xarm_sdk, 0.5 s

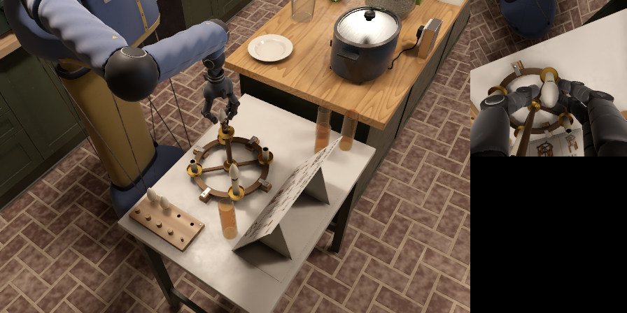R 552 -68 162, 1 0 -100, 52 85 1, 33, tips 0 -29 177, 15 27 179, -15 26 178. Base. Camera 1180 -999 1255, -34 54 -77, 88 46 -7
arm.set_servo_cartesian([551.5, -67.8, 162.0, 179.7, 0.6, 148.7])
arm.set_gripper_position(183)
arm.move_thumb(0.0, -28.9, 177.0)
arm.move_index(15.2, 26.5, 178.7)
arm.move_middle(-15.2, 26.0, 178.4)
base.move(0.0, 0.0, 0.0)

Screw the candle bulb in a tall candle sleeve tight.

arm.set_servo_cartesian([553.7, -66.9, 162.2, 180.4, 0.3, 203.7])
arm.set_gripper_position(198)
arm.move_thumb(0.0, -29.4, 177.0)
arm.move_index(15.2, 28.4, 178.7)
arm.move_middle(-15.2, 28.2, 178.3)
base.move(0.0, 0.1, 0.0)
